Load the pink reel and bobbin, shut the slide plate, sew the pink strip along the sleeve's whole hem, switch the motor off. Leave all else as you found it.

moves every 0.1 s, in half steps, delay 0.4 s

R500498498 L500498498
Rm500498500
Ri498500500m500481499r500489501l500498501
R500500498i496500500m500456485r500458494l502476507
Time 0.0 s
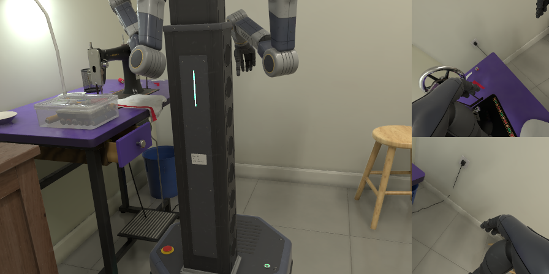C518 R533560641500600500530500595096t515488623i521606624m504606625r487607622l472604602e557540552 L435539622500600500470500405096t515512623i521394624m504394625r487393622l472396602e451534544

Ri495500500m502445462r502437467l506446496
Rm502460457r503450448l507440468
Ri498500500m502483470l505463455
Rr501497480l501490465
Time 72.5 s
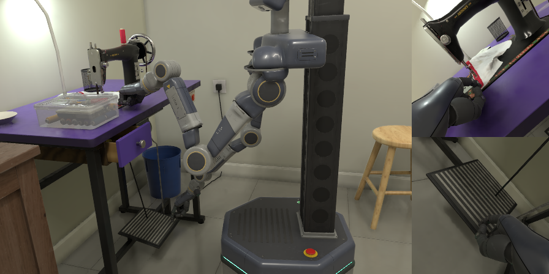C518 R461732637506600500400506501000t533578595i528605622m505540564r490538558l478538554e541628632 L428579566467593517582537457000t533422595i528391621m505460564r490463559l478463554e489609517

L493502503
L493502503
Ri501509498 L495502503
R507522504 L495502503i500502501
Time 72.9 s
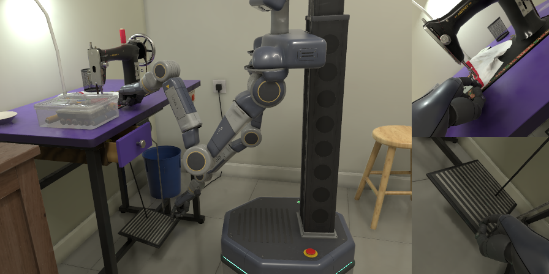C518 R461732637506600499400506501000t533578595i528605622m505540564r490538558l478538554e541628632 L427579566467593517582537457000t533422595i529391621m505460564r490463559l478463554e489609517

L493502503
Ri501511496 L493502503
Ri501513495 L495502503
Ri502514495 L495502505
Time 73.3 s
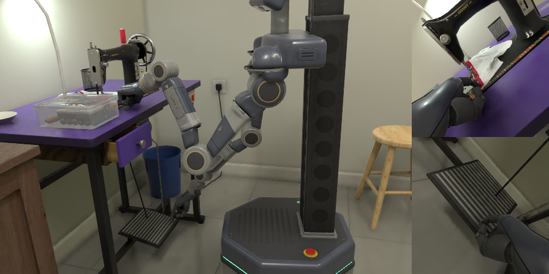C518 R461732637506600499400506501000t533578595i528606623m505540564r490538558l478538554e541628632 L426579566467593517582537457000t533422595i529390621m505460564r490463559l478463554e489608517

Ri502514494 L493502505
Ri502512494 Li499504502
Ri500504497 L495502503
L495502503
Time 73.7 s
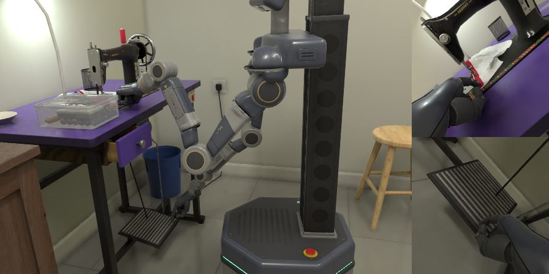C518 R461732637506600499400506501000t533578595i528610622m505540564r490538558l478538554e542628632 L425579566467593517582537457000t533422595i529390621m505460564r490463559l478463554e488608517

Ri500502499 L493502503
Ri500503497 L493502503
Ri500501499 L495502503
Ri500502497 L495502503
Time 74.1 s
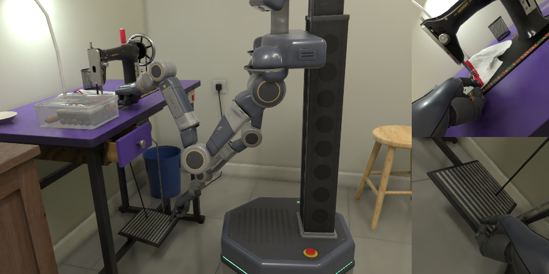C518 R461732637505600499400505501000t533578595i530616619m505540564r490538558l478538554e542628632 L424579567467593517582537457000t533422595i529390622m505460564r490463559l478463554e488608517

R507520504i500500498 L495502503i500504501
R507516504i500502497 L495502503
R507502504i500501497 L495502503
R507484504i500499499 L495502503i500503500
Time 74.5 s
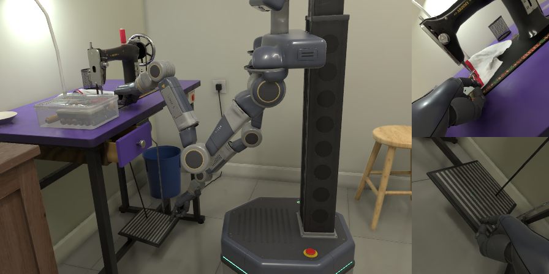C518 R461732637505600499400505501000t533578595i530616620m505540564r490538558l478538554e542628632 L423579567467593517582537457000t533422595i528390622m505460564r490463559l478463554e488607518

R505472503i500496501
R505466503i500494503 L500502500
R505476503i500494504
Ri500496504
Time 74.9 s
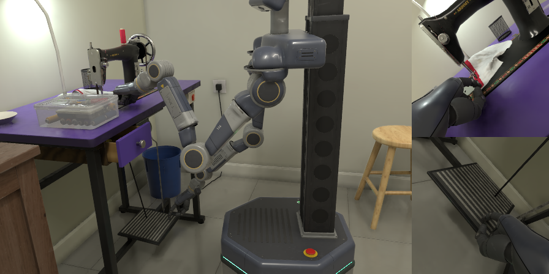C518 R461728637506600499400506501000t533578595i529621614m505540564r490538558l478538554e545629630 L422579567467593517582537457000t533422595i529391621m505460564r490463559l478463554e487607518

R500498500i500496503 Li500503502
Ri499496503
Li500503502
hold
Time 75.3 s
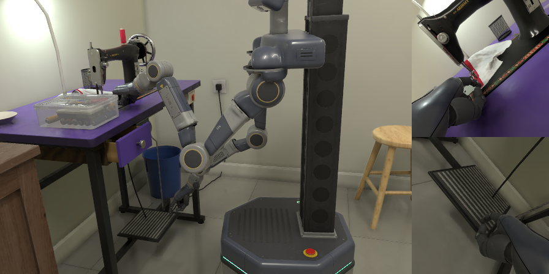C518 R462724638510599500401510501000t533578595i529614618m505540564r490538558l478538554e548629628 L422579567467593517582537457000t533422595i529390621m505460564r490463559l478463554e487607518

hold
hold
hold
hold
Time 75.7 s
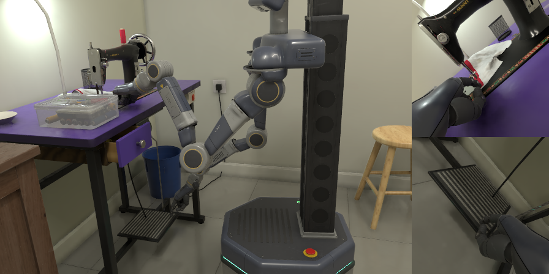C518 R462724638511599500401511501000t533578595i529610621m505540564r490538558l478538554e547629629 L422579567467593517582537457000t533422595i529390622m505460564r490463559l478463554e487607518

hold
Li500504501
hold
hold
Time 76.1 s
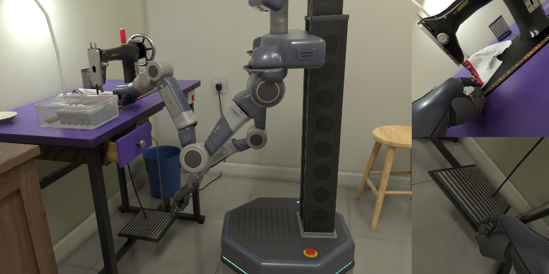C518 R462724638511599500401511501000t533578595i529610621m505540564r490538558l478538554e547629629 L422579567467593517582537457000t533422595i529390621m505460564r490463559l478463554e487607518

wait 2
R500508500
R500518500
R500532498 Li500505501
R505546497
R504546499
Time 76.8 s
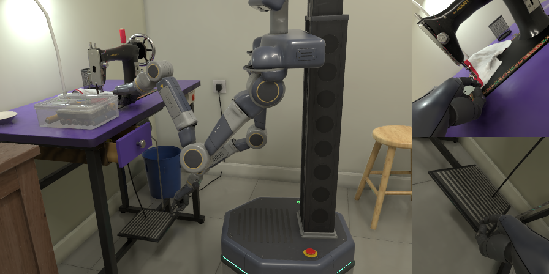C518 R462724638511599500401511501000t533578595i529610621m505540564r490538558l478538554e547629629 L422579567467593517582537457000t533422595i529390621m505460564r490463559l478463554e487607518

R506542501i501503499
R508534502 Li500503502
Ri501506498 L498502502
L496502501i499503502
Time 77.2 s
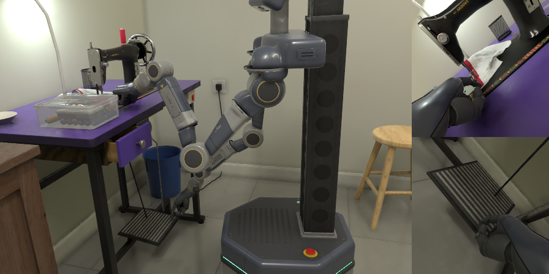C518 R461730638508600500400508501000t533578595i528606623m505540564r490538558l478538554e542628631 L422579567467593517582537457000t533422595i529391621m505460564r490463559l478463554e487607518

Ri501507498 L493502503i499503501
L493502503
Ri501508497 L495502503
Ri501509497 L493502503i500502501
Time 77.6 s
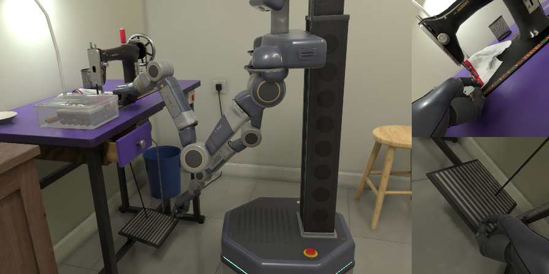C518 R461732638506600500400506502000t533578595i528605623m505540564r490538558l478538554e541628632 L422579567467593517582537457000t533422595i529391622m505460564r490463559l478463554e487607518

Ri501510497 L493502503
Ri502511496 L493502503
R505522503i502511496 L493502503
Ri502511495 L493502503
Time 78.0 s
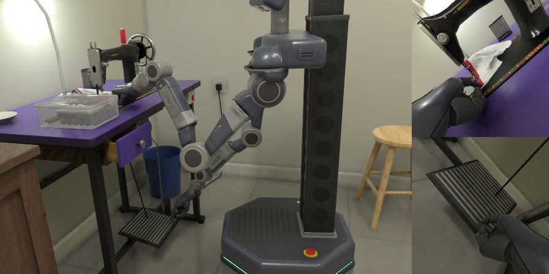C518 R461732637506600500400506502000t533578595i528606622m505540564r490538558l478538554e541628632 L421579568467593517582537457000t533422595i529390622m505460564r490463559l478463554e487607518

R503520503i502512495 L495502505
R506512501i502511495 L495502505
R506502501 L495502503
R505486503i502506497 L496502501
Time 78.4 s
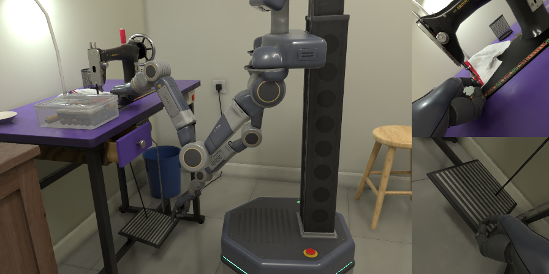C518 R461732637505600500400506502000t533578595i528608622m505540564r490538558l478538554e542628632 L420579568467593517582537457000t533422595i529390621m505460564r490463559l478463554e486606518

R505470503 Li499504501
R505470503i501500500
R503478503i501498502 Li499504501
R500486502i499492504
